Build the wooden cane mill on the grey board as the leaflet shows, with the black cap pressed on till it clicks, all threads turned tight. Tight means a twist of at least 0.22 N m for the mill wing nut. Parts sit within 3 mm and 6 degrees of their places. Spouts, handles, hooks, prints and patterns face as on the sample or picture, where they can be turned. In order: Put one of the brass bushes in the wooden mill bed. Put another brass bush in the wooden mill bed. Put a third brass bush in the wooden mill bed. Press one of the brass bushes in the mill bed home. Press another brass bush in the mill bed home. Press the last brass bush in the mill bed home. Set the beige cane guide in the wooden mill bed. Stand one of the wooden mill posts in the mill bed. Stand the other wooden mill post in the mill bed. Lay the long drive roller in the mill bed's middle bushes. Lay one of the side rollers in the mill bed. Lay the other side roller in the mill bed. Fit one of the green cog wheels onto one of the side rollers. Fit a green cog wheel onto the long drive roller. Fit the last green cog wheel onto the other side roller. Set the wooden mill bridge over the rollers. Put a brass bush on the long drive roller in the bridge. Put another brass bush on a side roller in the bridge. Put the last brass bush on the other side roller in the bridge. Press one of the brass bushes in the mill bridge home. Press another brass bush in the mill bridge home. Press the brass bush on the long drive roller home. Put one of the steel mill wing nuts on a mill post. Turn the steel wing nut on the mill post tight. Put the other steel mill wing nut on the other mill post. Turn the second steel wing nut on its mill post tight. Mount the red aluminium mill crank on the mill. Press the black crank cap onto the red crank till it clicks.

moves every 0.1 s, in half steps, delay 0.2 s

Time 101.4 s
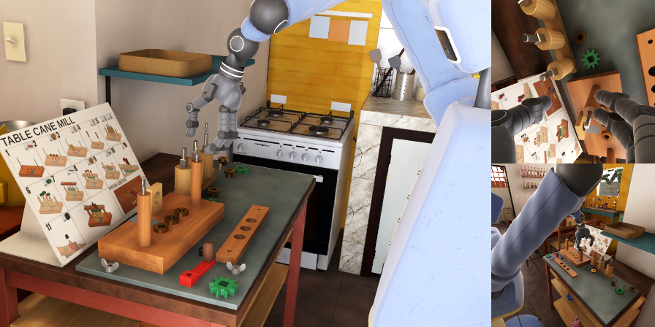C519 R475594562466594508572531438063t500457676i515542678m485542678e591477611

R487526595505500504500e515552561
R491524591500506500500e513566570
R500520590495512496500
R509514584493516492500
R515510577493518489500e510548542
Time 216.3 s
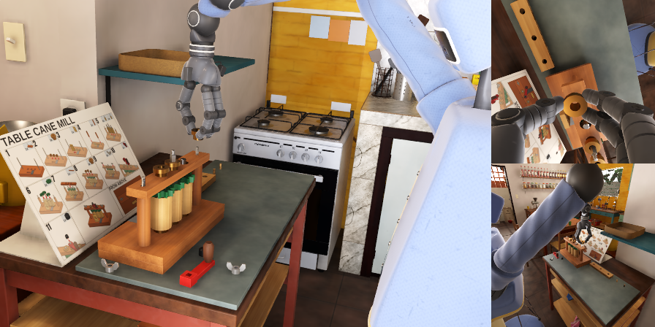C519 R471584548500600496576498435024t500477676i515522677m485524678e572482604

R470522429498482499500
R482526452497490500500
R494514479497496500500
hold
hold
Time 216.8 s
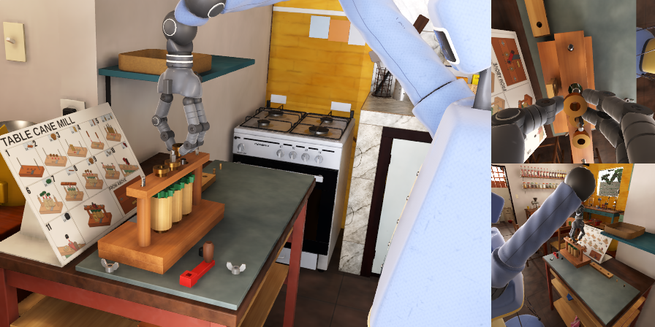C519 R463589529503600495585495448024t500477676i515522677m485524678e557484591

R501498496
hold
hold
hold
hold
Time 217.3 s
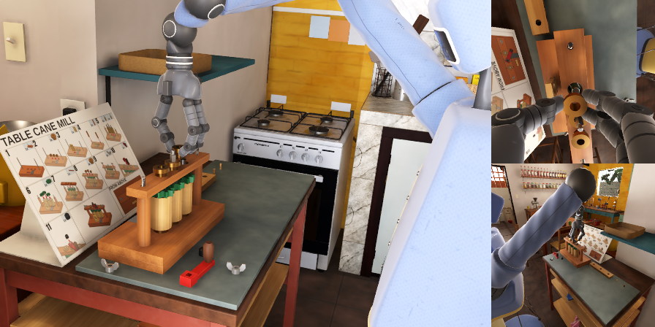C519 R463589529503600494585495448024t500477676i515522677m485524678e556484591

R503498497
hold
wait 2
R508500506500500503500
R513502513501500506500
R510502510499500504500
